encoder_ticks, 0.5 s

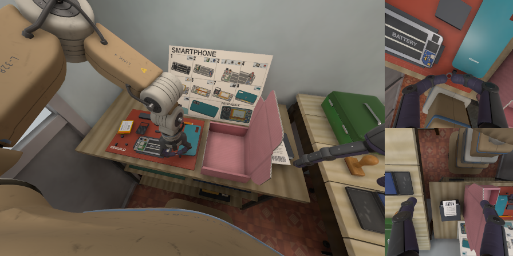R joints 148 39 -107 137 -70 43 100, 254 -241 276, 0 0 -100, 0 100 0, 126, tips 0 -74 146, 0 74 147. L joints 107 10 -125 115 -54 0 -49, 313 140 34, 0 0 -100, 50 -87 0, 6, tips 0 12 130, 0 -10 131. Torso joints 482. Base. Camera 93 17 542, 57 15 -80, 25 -97 0
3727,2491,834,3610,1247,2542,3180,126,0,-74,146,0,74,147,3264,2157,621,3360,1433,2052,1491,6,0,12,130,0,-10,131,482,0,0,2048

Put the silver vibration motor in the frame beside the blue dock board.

3728,2491,835,3611,1247,2543,3181,126,0,-74,146,0,74,147,3263,2266,592,3281,1428,2091,1509,0,0,6,127,0,-1,127,482,0,0,2048
